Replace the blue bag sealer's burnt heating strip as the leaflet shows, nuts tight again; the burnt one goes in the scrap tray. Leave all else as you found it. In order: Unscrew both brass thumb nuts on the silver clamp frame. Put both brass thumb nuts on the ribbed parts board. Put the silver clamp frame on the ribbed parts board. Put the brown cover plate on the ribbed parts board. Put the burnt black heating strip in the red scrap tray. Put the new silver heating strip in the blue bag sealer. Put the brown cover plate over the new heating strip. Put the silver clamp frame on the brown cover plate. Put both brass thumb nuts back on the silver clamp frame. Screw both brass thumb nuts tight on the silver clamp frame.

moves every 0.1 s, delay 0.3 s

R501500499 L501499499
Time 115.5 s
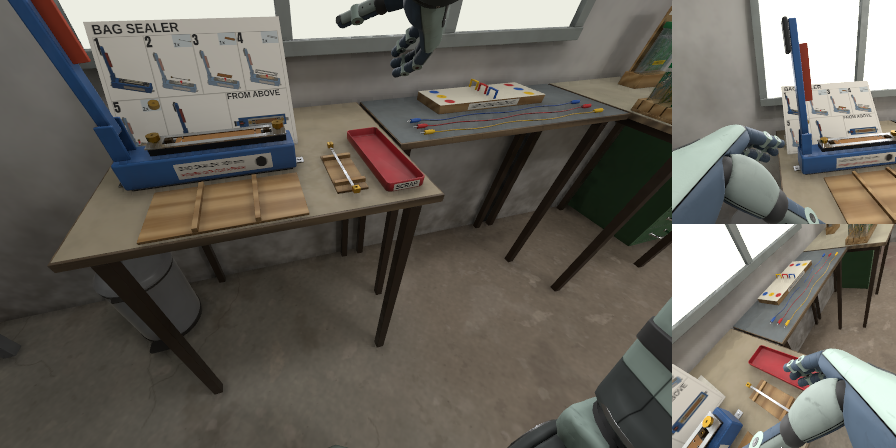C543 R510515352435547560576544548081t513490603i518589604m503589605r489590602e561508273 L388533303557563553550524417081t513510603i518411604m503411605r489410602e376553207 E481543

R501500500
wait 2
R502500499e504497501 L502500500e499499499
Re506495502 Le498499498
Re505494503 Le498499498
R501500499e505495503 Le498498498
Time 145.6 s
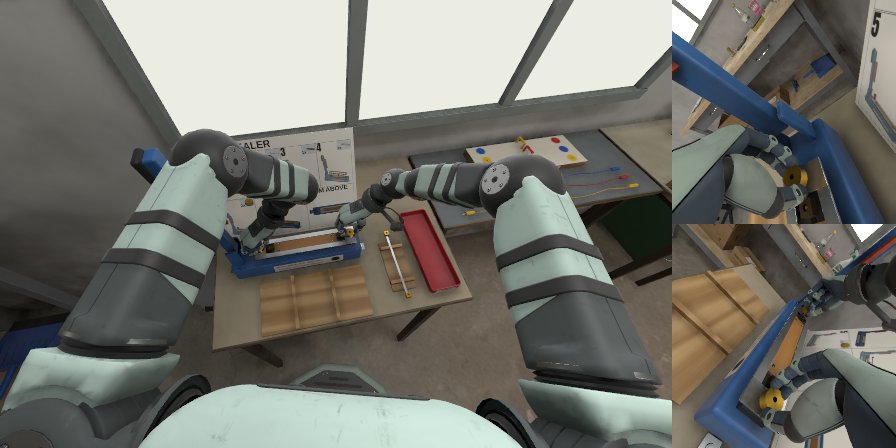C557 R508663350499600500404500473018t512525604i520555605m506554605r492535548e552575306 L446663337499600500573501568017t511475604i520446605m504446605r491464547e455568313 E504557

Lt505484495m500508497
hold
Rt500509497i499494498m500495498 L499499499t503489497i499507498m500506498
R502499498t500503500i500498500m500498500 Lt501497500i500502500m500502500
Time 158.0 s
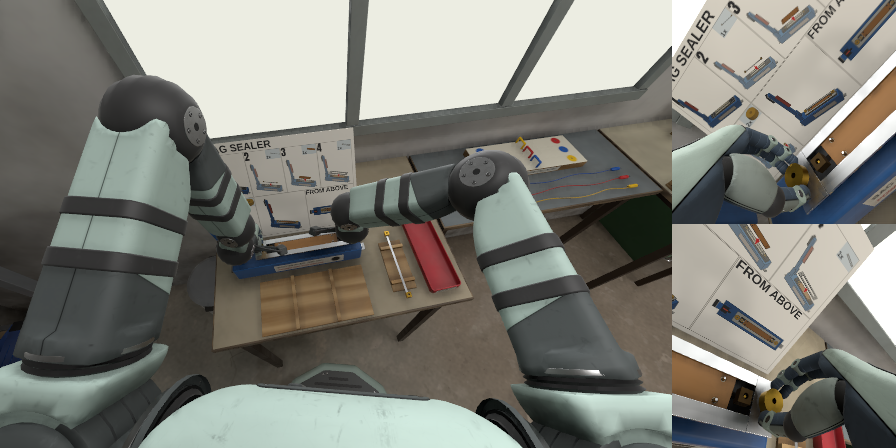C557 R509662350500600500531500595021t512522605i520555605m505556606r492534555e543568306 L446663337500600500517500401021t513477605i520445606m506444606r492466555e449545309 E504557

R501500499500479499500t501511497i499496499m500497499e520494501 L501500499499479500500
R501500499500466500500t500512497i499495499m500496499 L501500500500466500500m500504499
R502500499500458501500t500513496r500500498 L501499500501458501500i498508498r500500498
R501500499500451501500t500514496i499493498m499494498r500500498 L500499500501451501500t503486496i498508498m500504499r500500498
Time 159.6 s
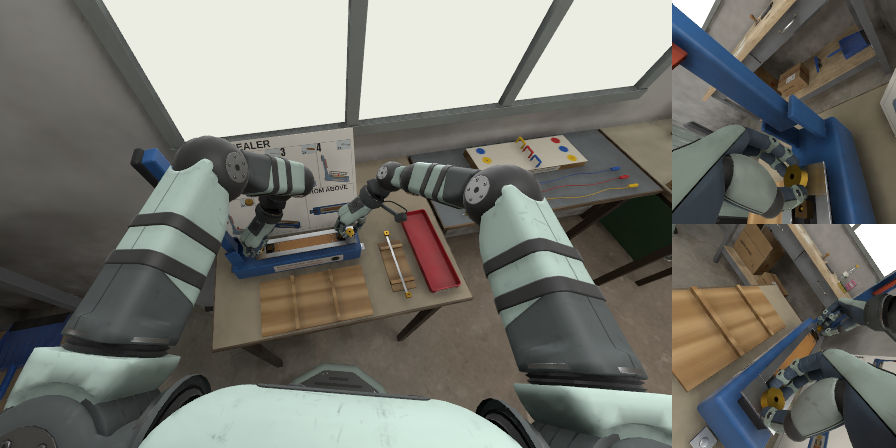C557 R508663350500600501411500454017t512525604i521555605m504555605r492536547e549579306 L446662337500600500556500583017t511476604i521447606m505446605r492465547e454570313 E504557

Lt506484494r500499499
Rt500508498i499494498m501496498 L499500500500500499500t504490497i498507498m500504498
Rt500501500i500499500m500499500 L499499500t500498500i500501500m500501500r500501500
R501499498500507499500t500499500i500501500m500501500 L499499500500508500500t500501500i500499500m500499500r500501501
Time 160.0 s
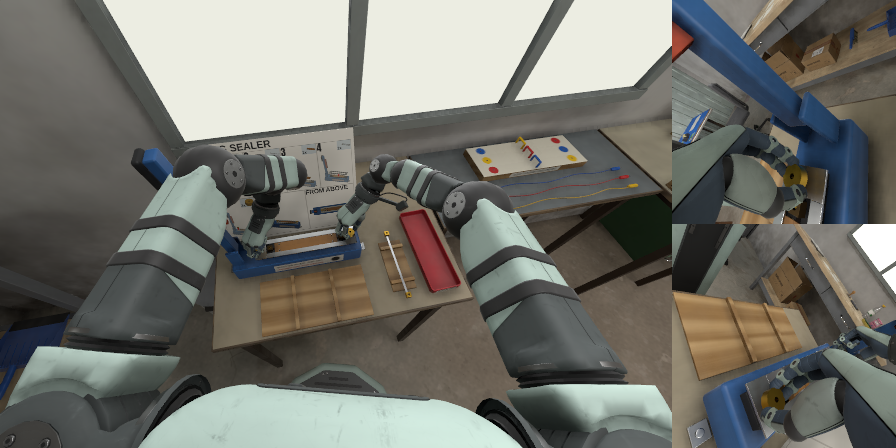C557 R508663350499600500417500444017t512525604i521554605m504555605r492536547e548581306 L446662337499600500546500589017t511475604i521447606m505446605r492464547e453571313 E504557

R501499498500526499500 L499499499500527500500t500501500
R501499498500542500500t500499500i500501500m500501500 L499499499500543500500t500501500m500499500
R500498498500550501500i500501500m500501500 L500498499500550500500t500501500i500499500
R500497499500553500500t501496500i500504500m500504500 L500498498500553499500t500504500i500496500m500497500
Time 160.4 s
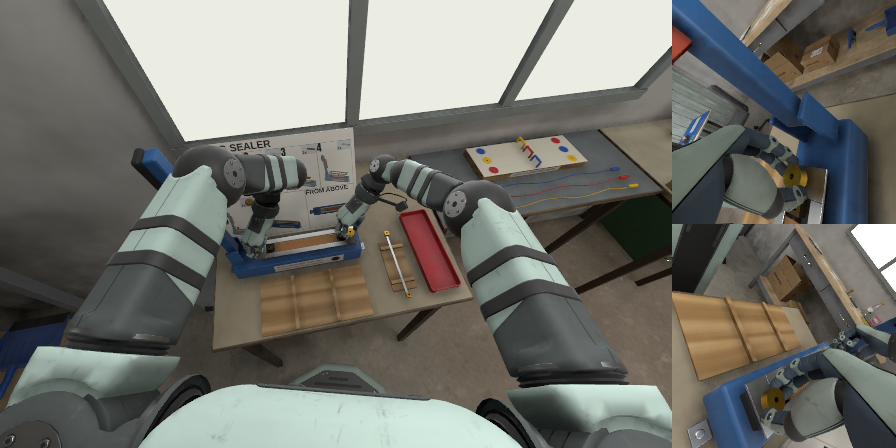C557 R508663350501600500412501452020t511524604i521556606m504556605r492536547e552576306 L446662337500600499555501584020t511477604i521445606m505444605r492465547e455569313 E504557

R500498499500555500500t501494500i499506500m500506500r500499503 L500499498500555499500t501507500i500491500m500492500r500501503
R499499499501555500500r500498505 L500500499500554500500t501505500i499493499r500501505
R499499499500555499500m501502500r500498506 L500500499500554500500i499496499m501497500r500502505
R499499500500554499500 L499499499500554499500t501500500r500501505
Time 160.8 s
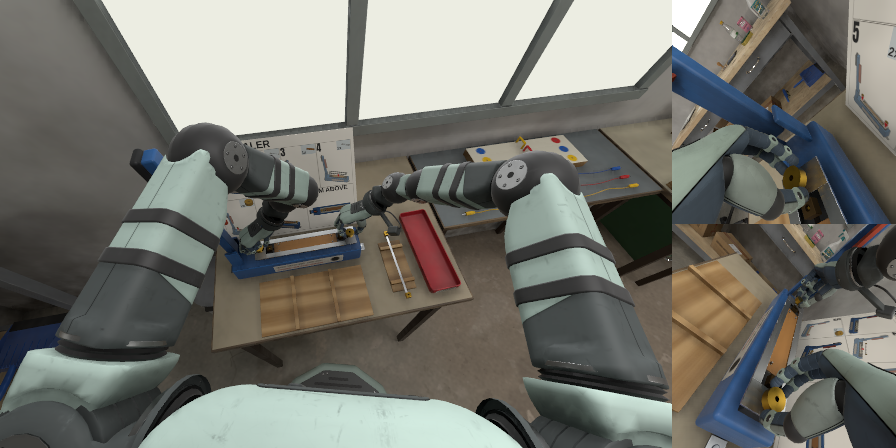C557 R508663350500600499404500527025t512521604i521559606m504559606r492536547e562563305 L445662337500600500598500522025t511480604i521443606m505442605r492465548e458557311 E504557

R499500500500554499500r500500503 L499499499500554499500r500500503
R498500500501553499500t500502500i500497499m500498499r500500502 L499500499500553499500t501497500i500502500m500502500
R498499501501548499500t500505500i500494499m500494499 L500500500501547499500t500494500i500505500m500505500r500500501
R498499501500541499500i500495500m500491500 L500499500501540499500t500491500i500508500m500508500
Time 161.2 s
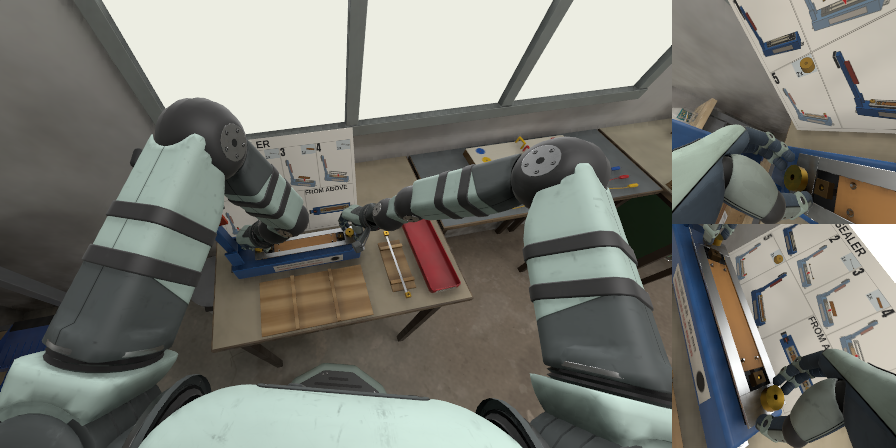C557 R508663349500600499455501589033t512517604i520563606m505563606r492534554e558561305 L445662337500600499581500442034t512484604i520437605m505437605r492467554e459549309 E504557

R499500499500535500500t500504500i500496500m500496500 L500499499500535500500t500496500i500505500m500505500
R500501499500521500500t501499500i500496500m500496500 L500499500500520500500t500496500i500505500m500505500
Ri500495500m500496500 Lt500498499i500501499m500501499
R501501499m500499500 L502500500t501491498i499504499m500504499r500499498
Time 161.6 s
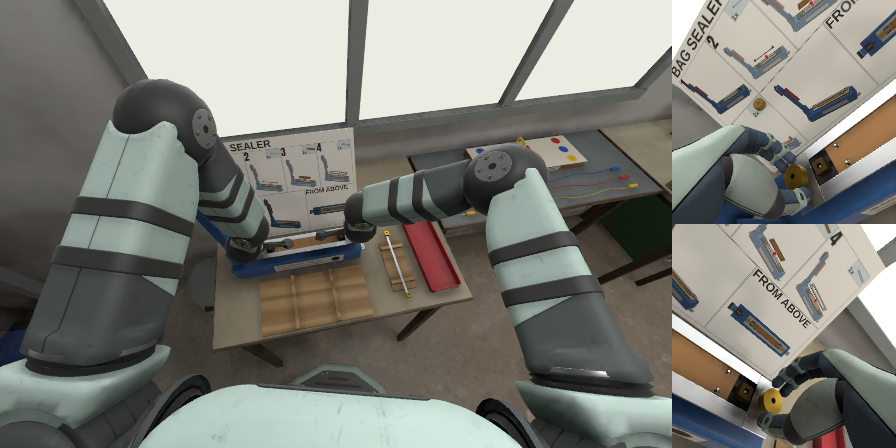C557 R508662350500600500521500598024t512521604i520557605m505556605r492534555e544567306 L446662337500600499526500404022t513477604i520443605m505443605r492467555e449545308 E504557

R502501498500496500500t500504499i499500500m500499499 L502500500500496500500t501485495i499506498m500506497r500500497
R501501498500482500500t500509498i499499499m500497498r500500498 L501501499500482500500t502483495i499507498
R500500498500468500500m500497499 L501500500500468500500t502483495i499508498m499507497r500500498
R501499498500460500500t500508499i500497499m500496499r500500497 L502499500501460500500m499506498r500500498
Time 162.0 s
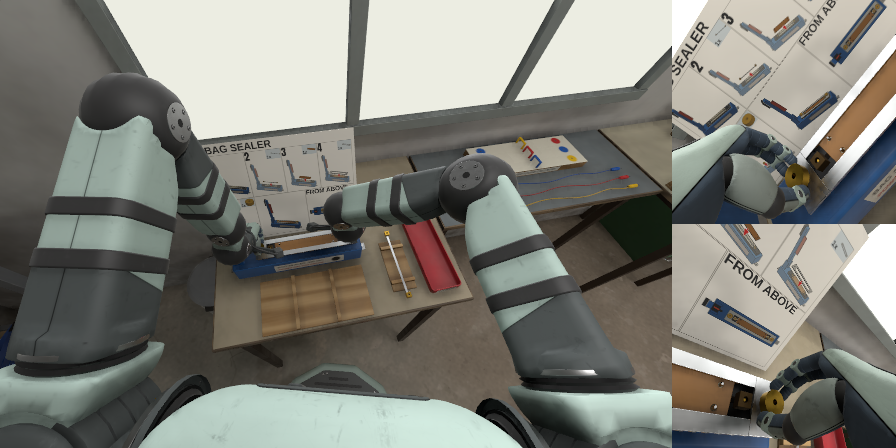C557 R508663350499600500532500595022t513520604i520553605m505554605r492534555e543568306 L446663337500600499516500401019t512477604i520445605m505446605r492466554e447545309 E504557

R501499499500452501500t500509498i500495498m500495498e539488497 L501500501501452501500r500500498
R501499499500447501500t500510498m500494498r500500498 L500500501501446501500t504484495r500500498
R501499499501445501500t500511497i499494498m499493497r500500498 L500499501501444501500r500500498
R500499499501445501500t500512496i499492498m499492497r500500498 L500500501501444501500
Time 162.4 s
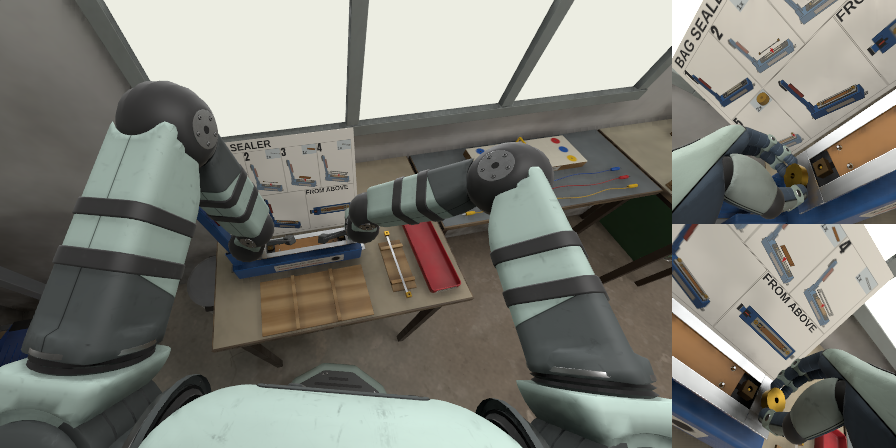C557 R508663350501600499483501598019t513523604i520555605m505555605r492534553e556562306 L446663337501600499561499421017t511476604i520446605m505447604r492466551e457549309 E504557

R500499499500445501500t499513496r500500498 L499500500501444501500t506483495i499506498r500499498
R500499499500444501500r500501498 L499500500501444500500
R500499499500445500500r500501498 L499500501500445500500
R501499499500446500500 L499500500500445500500
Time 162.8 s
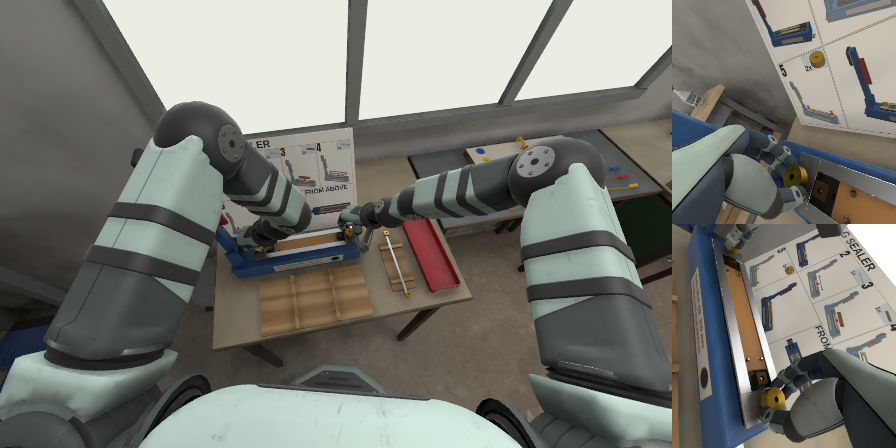C557 R508663350500600500416500554018t514524604i520555605m505555605r492534550e561562305 L445663337500600500600500492017t510476604i520446605m505447604r492466549e458557311 E504557

R501500499500448500500 L499500500501447501500t507484495i499507498m500507497r500499499
R501500499500454500500t500509497i499494498m500493497r500501499e473543498 L499500500501453501500t505488497i499506499m500506498
R501499499500473500500t500503499i499498499m500498499r500501500 L499499500501472500500t502496499i500502499m500502499
R501498498500495500500t500499500i500501500m500501500r500500501 L498498500500493500500t499501500i500501500m500501500r500501501
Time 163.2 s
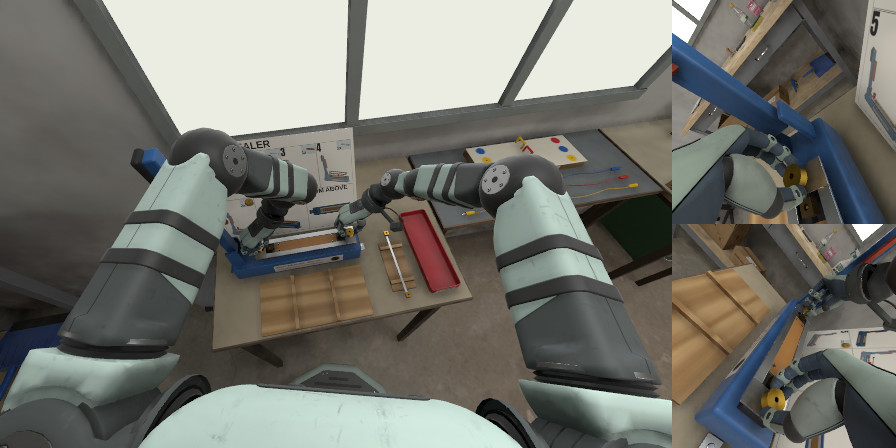C557 R508663350500600500403500474017t513525604i520554605m504555605r492535548e552575306 L446663337500600500574500567017t510475604i519445605m505446605r492465548e455568313 E504557

R501498498500520499500r500499501 L499499499500518500500t500501500i500500499m500500499
R501498498500539499500t500499500i500501500m500501500e523471501 L500499499500537500500t501501500i500499500m500499500
R500498498500548500500t500499500i500501500 L501498498500547500500t501501500e513476496
R500498498500553501500t500497500i500503500m500503500 L500498498500552500500t500503500i500497500m500498500
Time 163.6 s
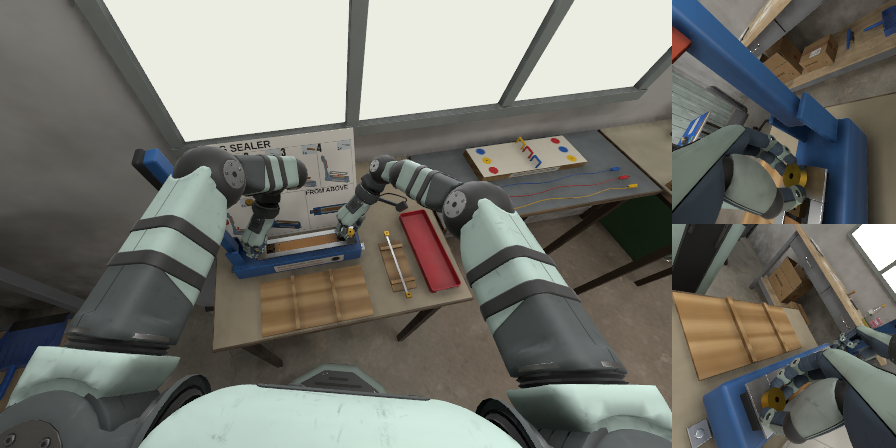C557 R508663350500600500414500448020t513523604i520556605m504556605r492535548e551577306 L446663337500600499552500585020t509477604i520444605m505444605r492465548e454570313 E504557

R500498499500555500500t500495500i500505500m500505500r500500502 L500498499500554500500t500507500i500495500m500495500r500500502
R500500498499555500500r500499504 L499500498500554500500t501506500m501494500r500501504
R499499500500555500500t500496501i499503500m501503500r500499505e506492498 L499499499501554499500t502504500m501496500r500501505
R499500499500554499500r500500504 L499499499500554499500r500500505
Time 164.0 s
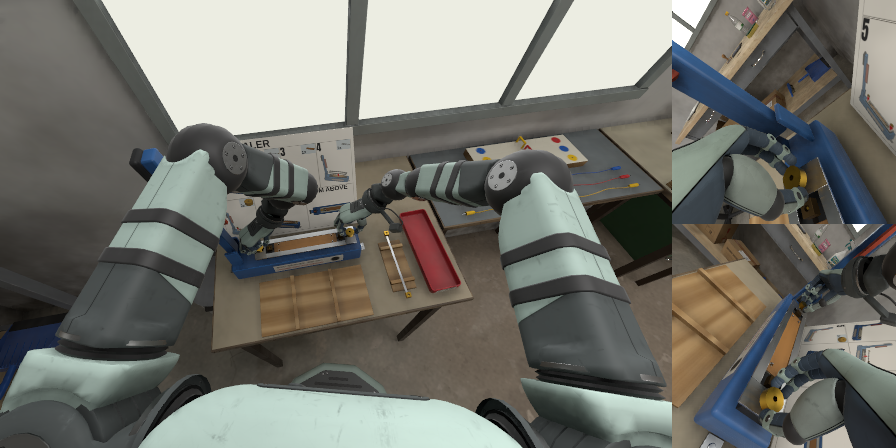C557 R508663349500600500402500520024t513522604i521558605m504558605r492535549e560563305 L445662337500600499596500528024t510479604i520442605m504442605r492465548e458558311 E504557

R499499500500554499500r500500503 L500499499500554499500r500500503
R499499500501554499500t500501500m500499500 L500500499500553499500t501499500r500500502
R498500500501549499500t500505500i500497500m500496500 L500500500501549500500t501495500i500503500m500504500
R498499501501543499500t500506500i500493500m500492500e466519502 L499499500501543499500t501492500i500506500m500507500
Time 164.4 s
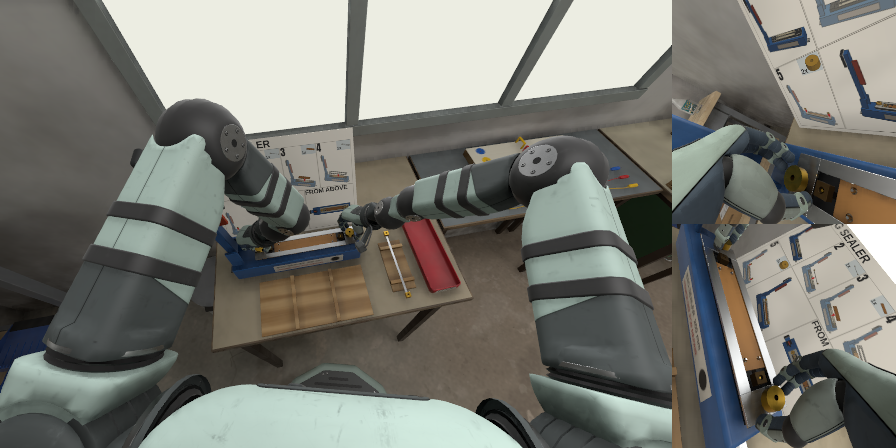C557 R508663349500600499450501587033t512517605i520562605m505562605r492534554e558560305 L445662337500600499585500447033t512484604i520439605m505438605r492466554e459549309 E504557

R499500500500538499500i500490500m500495500 L500499499500538499500t500491500i500509500m500510500
R500501499500525499500t500505500i500496500m500495500 L500499500500524500500t500497500i500501500m500501500
R500501499500510500500t501500500i500496500m500496500 L500500500501509500500t500493498i500501499m500501498r500500498
Rt501505498i500499499m500498499 Lt501486496i499504499m500503498
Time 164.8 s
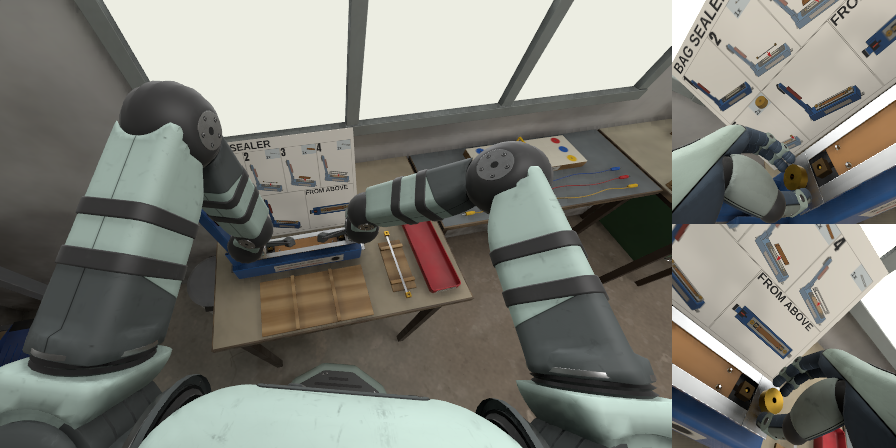C557 R509662350499600500518500598024t512521605i520558605m505557605r492534555e545567306 L446663337500600499529499404023t513478604i520443605m505442605r492466555e449545309 E504557

R502501499t501511497i499496499m500496498r500500498 L502500500500499500500t501490497i500503499m500503499r500500497
R501501499500487499500t501516495i499495498m500494497 L502500501500487500500t501491497i499504499
R501500499500471499500r500500497 L501500501500471500500t502489497i499505499m499503499r500500498
R502500499500462500500t501516495i499494498m500493497 L502499501500461500500t502487496m499504498r500500498
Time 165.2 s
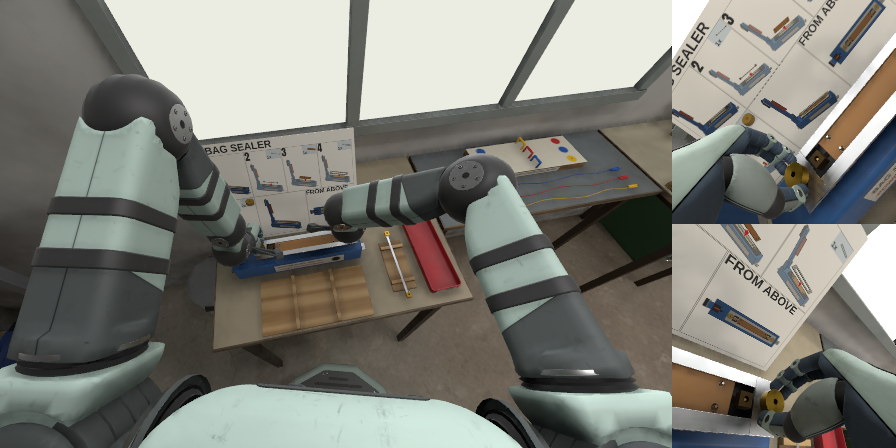C557 R508663350499600500533500594020t512522604i520554605m505554605r492534555e542568306 L446663337500600500515500401019t512476604i520444605m505445604r492466554e447545309 E504557

R502500499500454501500t501515496r500500498 L502499501501453501500r500500498
R501500499500448501500t500515496i499493498r500500498e536489496 L501500502501447501500t503485496i500508498m500505499r500500498
R501499499500445501500r500500498 L500499502501444501500t504485496r500500498
R501499499500445501500 L500499502501444501500t505485496r500499498
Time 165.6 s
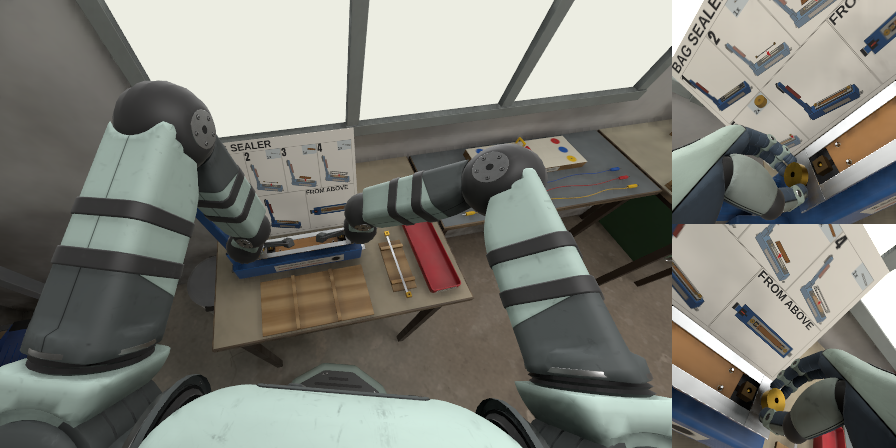C557 R508663350501600500489500599018t513524604i520554605m506554605r492534552e554562306 L446663337500600499556499417018t511476603i519444605m505446604r492466551e457549309 E504557

R500500499500445501500t499514496m499492497r500501498 L499500501501444501500i499506498
R500500499500444500500 L499500501501444501500
R500500499501444500500 L499500501501444501500t507484496m500505498r500499499
R501500499500445500500t499513496r500501498 L499500500501444500500
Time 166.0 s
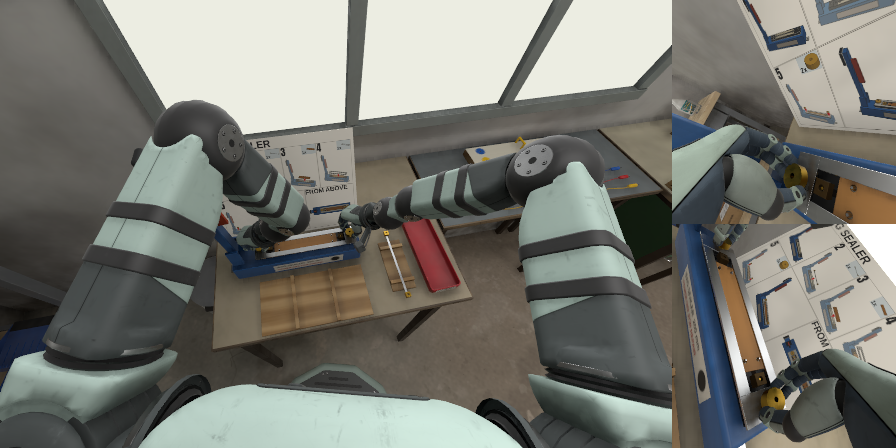C557 R508663350500600500420500559018t514525604i520555605m506555605r492534550e561562305 L446663337500600499599500485017t510476604i520446605m505446604r492466548e458556311 E504557

R501500499500447500500 L498500500501446500500
R501500500500449500500e473546499 L498500499501449500500
R501500499500466500500 L499499499500466500500
L499500499500486500500
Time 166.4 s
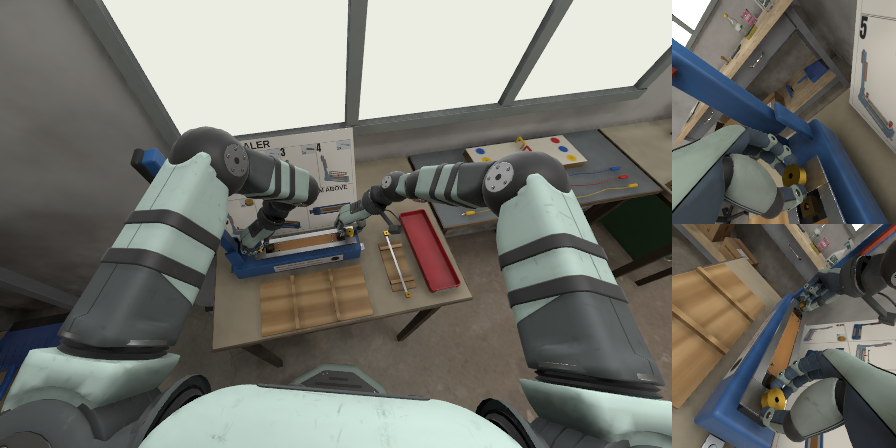C557 R508663350500600500402500480018t513525604i520555605m505555605r492535548e552573307 L446663337500600500578500563017t511475604i520446604m505445605r492465547e455567313 E504557

R501500498500498499500 L499500499500496501500t506486495m500507497r500499499
hold
hold
R500499499t499511497i499493498m500492497r500501500 L499499499t504488497m500506498
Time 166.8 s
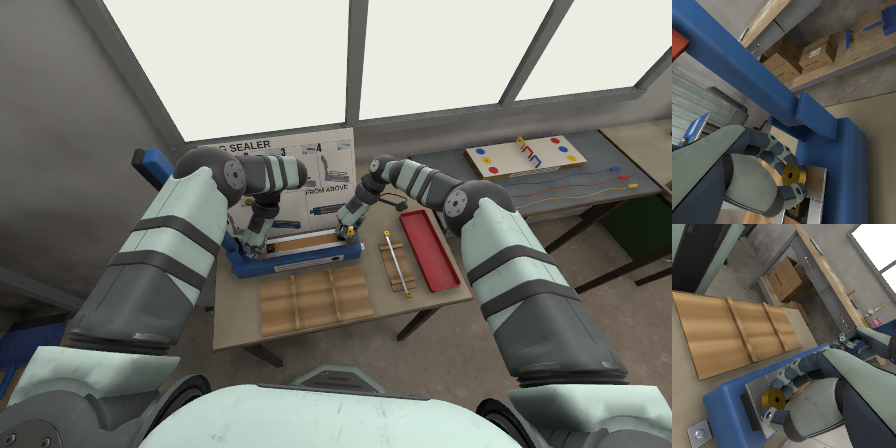C557 R508663350499600500417500444018t513525604i520555605m505555605r492535547e548581306 L446663337501600500548500588017t512474604i520445605m505445605r492465547e454572313 E504557

R501498499500503500500t499504499i500497499m500497499 L499498499501502500500t501495499i499503499m500503499
R501499499500520500500t500499500i500501500m500501500r500499500 L499498499501519500500t499500500i500499500m500499500
R500499499500539500500r500499500e524472501 L499498499500537500500t500501500e512479498
R500498499500549500500i500501500 L499498499500547501500i500499500m500499500
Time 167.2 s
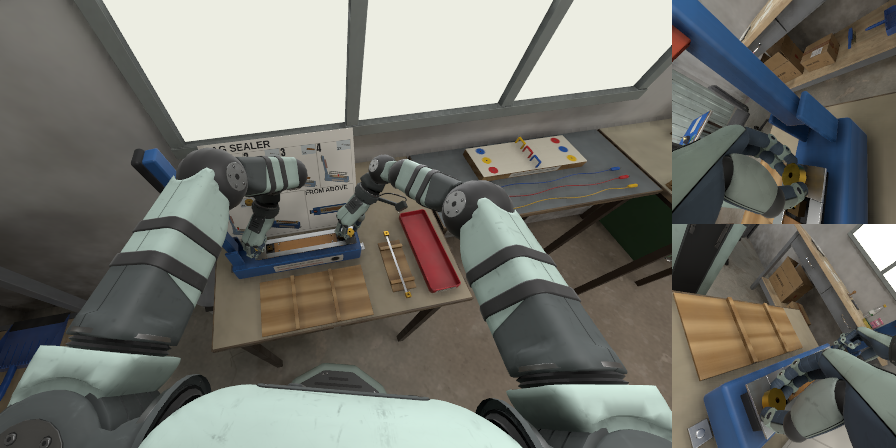C557 R508663350500600500417500444018t512524604i520555605m505555605r492536547e548580306 L446663337500600499548500588017t513475604i520445605m504445604r492464546e453572313 E504557

R500498499499554500500t501499500i500501500m500501500 L500498498500552500500t501500500i500499500
R500498498499554500500t501498500i500502500m500502500 L500499498500554500500t500501500i500497500m500498500
R499499498500554500500t501494500i499505500m500505500r500500502 L499499498500554500500t499506500i500495500m500495500r500501502
R499499499501554499500r500499504 L500499498500554499500t499507500m501495501r500501504
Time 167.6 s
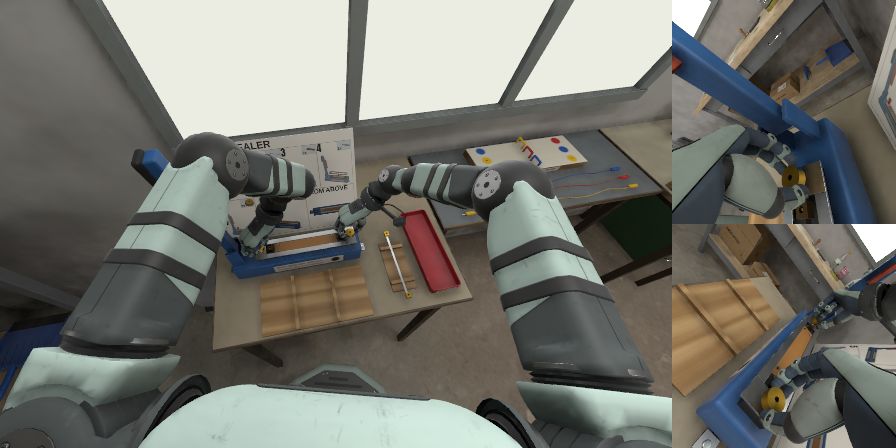C557 R508663350500600500400500500021t512523604i520557605m505557605r492535547e559566305 L445663337500600500588500547021t513477604i520444605m504443605r492464546e458561311 E504557

R500499500500555499500i500503500r500500505e496497500 L500499499500554499500t499507500i500497501r500501505
R499499500500555499500r500499505 L499499499501554499500t500503500m501499500r500501505
R499500500500554499500t500501500m500499500r500499505 L499500499500554499500t500498500m500501500r500501505
R498500500501549499500t500504500i500496500m500496500 L499499500500549500500t500493500i500503500m500505500r500501504
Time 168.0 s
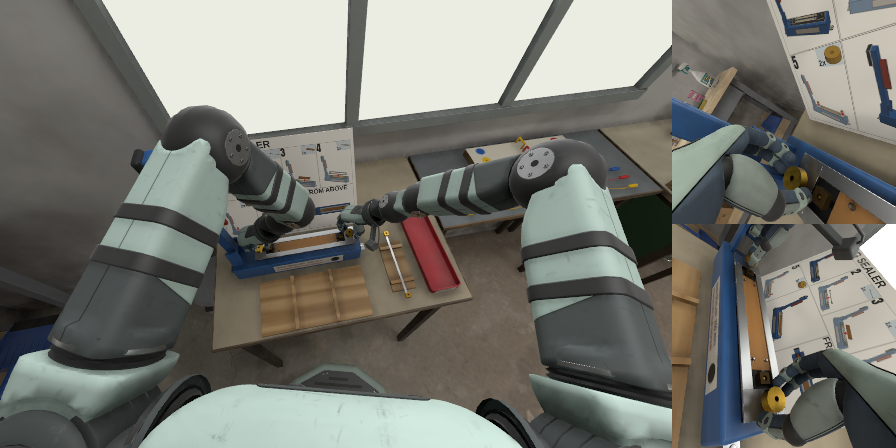C557 R508663349500600499433500574031t513518604i519562605m505561605r492535550e562561305 L445663337500600499594500466031t513483604i520439605m505439605r492465549e460551309 E504557

R498500501501543499500t500508500i500493500m500492500 L500499500501542499500t500490500i500506500m500508500
R499500500500538499500t500506500i500490500m500495500 L500500499500537499500t500495500m500505500
R500500499500525500500t500500501i500495500m500495500 L500499500501524500500t500499500i500506500m500505500
R500500499500510500500t501500500i500499500m501500500 L500499501501509500500i500502500m500501500
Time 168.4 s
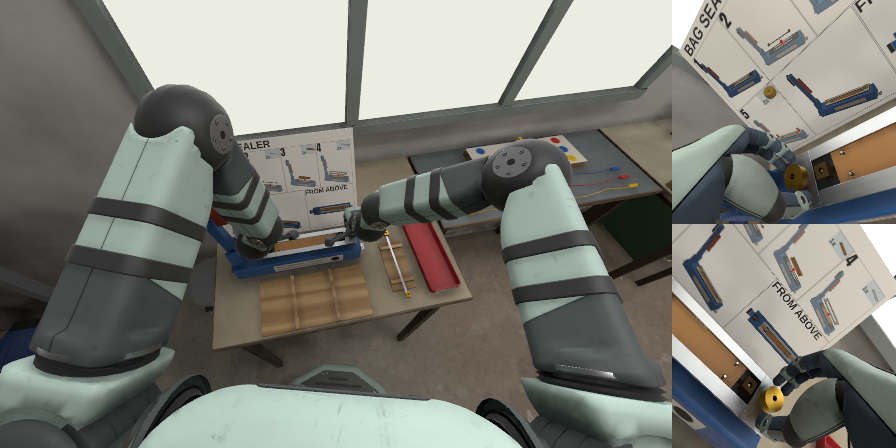C557 R508663350500600500503500600028t513520604i520560605m505560605r492533555e548565306 L446662337500600499543499410028t512481604i520440605m505441605r492466555e453546308 E504557

R501501499t501506498i499499499m500497499r500500499 L502500500500502500500t501493499i499503499m500503499r500500499
R502501499t501514496i499496498m500495497r500500498 L502500499500499500500t501488497i499504498m500504498r500500497
R501501499500487499500m500495498r500500497 L501501499500487500500t501487496i499505498
R501500499501471499500e528489500 L501500499500471500500t502487496i499507498m500506498
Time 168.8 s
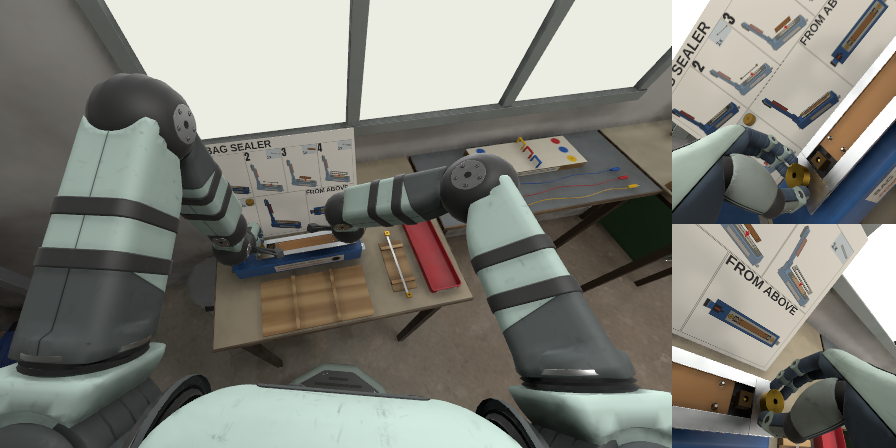C557 R509663350499600500533500594021t512521605i520555605m505555605r492533555e543568306 L446663337500600500515500401021t512479605i520445606m505446605r492466555e448545309 E504557

R502500499500462501500t501513497i500495499m500495499r500500498 L502499500500462500500t502486496i499508498m500507498r500500498
R502500499500454501500i499494499m500494498r500500498 L502500501500454501500t503485496m500507497r500500498
R501500499500448501500t501515496i499493499m499494498r500500498 L501500501501447501500t503484495i499508498m500508497r500500498
R500500499500446501500t500514496i499492498r500500498 L500499501501445501500t504483495r500500498
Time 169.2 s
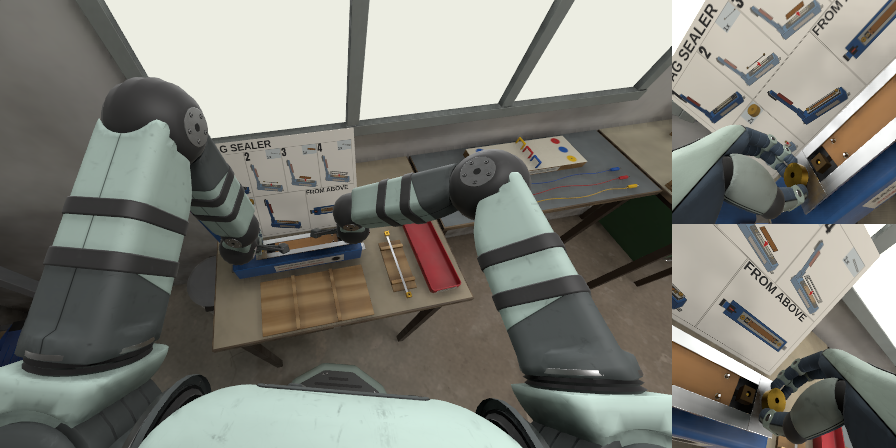C557 R509663350501600500505500600019t513523604i520555605m505554605r492534553e552564306 L446663337500600499542499409017t512476604i520445605m505447605r492466553e455547309 E504557

R500500499500445501500r500500498e516503498 L500500501501445500500t505483495m499507497r500500498
R500500499500444501500t499513496r500501498 L500500501501445500500
R500500499500444500500 L500500501500445501500t506483495r500499498
R500500499500444500500 L499500501500444501500
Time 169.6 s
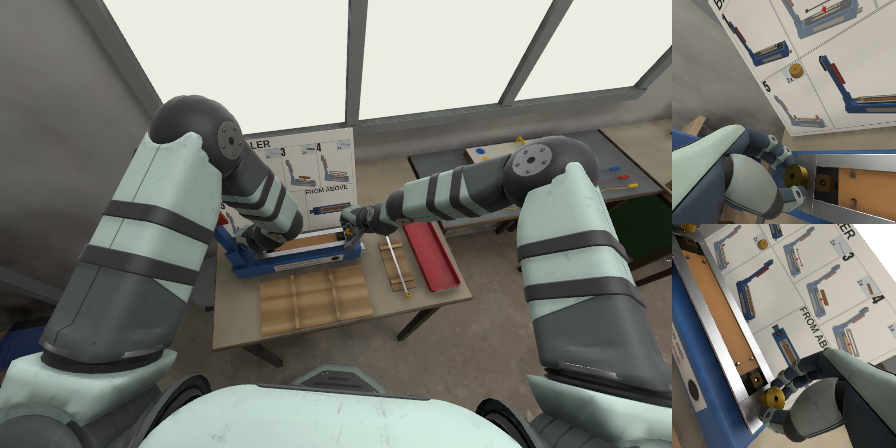C557 R508663350500600500434500575018t514524604i520555605m505554605r492534550e562561305 L445663337500600500594500466017t510476604i520447605m506447605r492466550e459553310 E504557

R500500499500448500500t499510497i499494498m500495498r500500499 L499500501501448500500t505487497i499505499m500506498
R500499498500468500500t500503499i500498499m500498499r500500499 L499499501501468500500t502496499i500502499m500502499r500501501
R501499498500493500500t501500500i500501500m500501500r500500501 L499498501501492500500t500501500i500500499m501500500
R501499498500522500500t501499500r500500501 L499498500500521500500i500500499m500500499
